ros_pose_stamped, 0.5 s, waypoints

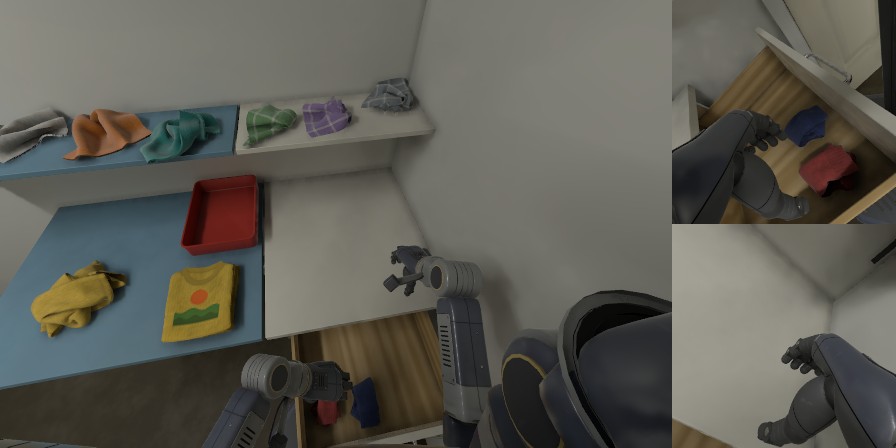R 383 -243 868, 0 0 -100, 100 0 0, 79, tips 15 0 124, 21 93 125, 4 94 125, -12 94 122, -28 95 107. L 170 3 737, 2 8 -100, 15 99 8, 75, tips 15 -2 124, 21 -92 126, 4 -92 125, -13 -93 122, -27 -90 109. Base. Head -10 52. Camera 110 -19 1490, 60 -10 -79, -17 -98 0
right_pose: {position: {x: 0.3835, y: -0.2426, z: 0.8678}, orientation: {x: -0.706, y: -0.708, z: 0.000, w: 0.001}}
right_gripper: {position: 0.0786}
right_thumb: {thumb_x: 0.0153, thumb_y: 0.0000, thumb_z: 0.1241}
right_index: {index_x: 0.0211, index_y: 0.0933, index_z: 0.1251}
right_middle: {middle_x: 0.0037, middle_y: 0.0940, middle_z: 0.1253}
right_ring: {ring_x: -0.0124, ring_y: 0.0945, ring_z: 0.1218}
right_little: {little_x: -0.0278, little_y: 0.0951, little_z: 0.1069}
left_pose: {position: {x: 0.1701, y: 0.0030, z: 0.7370}, orientation: {x: 0.077, y: 0.996, z: 0.038, w: 0.006}}
left_gripper: {position: 0.0747}
left_thumb: {thumb_x: 0.0146, thumb_y: -0.0022, thumb_z: 0.1244}
left_index: {index_x: 0.0209, index_y: -0.0918, index_z: 0.1257}
left_middle: {middle_x: 0.0037, middle_y: -0.0920, middle_z: 0.1253}
left_ring: {ring_x: -0.0126, ring_y: -0.0925, ring_z: 0.1216}
left_little: {little_x: -0.0267, little_y: -0.0899, little_z: 0.1088}
base: {forward: 0.0000, left: 0.0000, turn_left: 0.000}
head: {pan: -0.174, tilt: 0.906}

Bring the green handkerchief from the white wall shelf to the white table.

right_pose: {position: {x: 0.3836, y: -0.2426, z: 0.8678}, orientation: {x: -0.706, y: -0.708, z: 0.000, w: 0.001}}
right_index: {index_x: 0.0210, index_y: 0.0935, index_z: 0.1251}
right_middle: {middle_x: 0.0037, middle_y: 0.0942, middle_z: 0.1251}
right_ring: {ring_x: -0.0124, ring_y: 0.0946, ring_z: 0.1218}
right_little: {little_x: -0.0278, little_y: 0.0953, little_z: 0.1069}
left_pose: {position: {x: 0.1730, y: 0.0043, z: 0.7482}, orientation: {x: 0.076, y: 0.996, z: 0.038, w: 0.004}}
left_gripper: {position: 0.0748}
left_thumb: {thumb_x: 0.0149, thumb_y: -0.0022, thumb_z: 0.1251}
left_index: {index_x: 0.0208, index_y: -0.0912, index_z: 0.1257}
left_middle: {middle_x: 0.0038, middle_y: -0.0921, middle_z: 0.1253}
left_ring: {ring_x: -0.0127, ring_y: -0.0922, ring_z: 0.1215}
left_little: {little_x: -0.0274, little_y: -0.0934, little_z: 0.1071}
base: {forward: -0.0006, left: 0.0000, turn_left: 0.000}
